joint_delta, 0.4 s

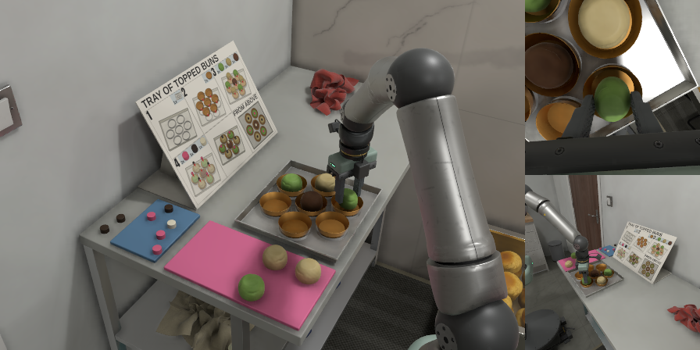R joints 30 34 -12 100 10 47 -26, 449 -335 50, 0 0 -100, -36 -93 0, 44. Torso joints 470. Base. Camera -30 603 863, 50 -63 -59, -78 -62 0

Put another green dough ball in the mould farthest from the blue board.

R501508502503502489498498
